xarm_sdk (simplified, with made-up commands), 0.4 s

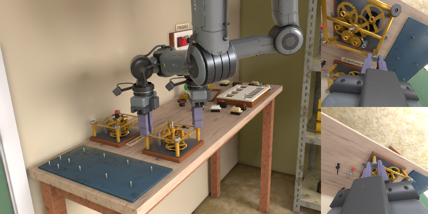R 232 -67 74, 0 0 -100, -62 78 0, 19. L 348 69 75, 0 0 -100, -17 98 0, 19. Base. Camera -260 836 455, 55 -78 -30, -82 -56 -6
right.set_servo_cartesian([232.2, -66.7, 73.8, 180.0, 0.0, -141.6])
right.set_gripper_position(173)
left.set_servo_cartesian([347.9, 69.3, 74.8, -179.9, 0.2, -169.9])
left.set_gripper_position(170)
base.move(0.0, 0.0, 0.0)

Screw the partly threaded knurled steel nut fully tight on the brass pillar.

right.set_servo_cartesian([232.2, -66.7, 73.8, 180.0, 0.0, -166.4])
right.set_gripper_position(1)
left.set_servo_cartesian([348.3, 68.4, 73.8, -179.9, 0.2, -194.9])
left.set_gripper_position(2)
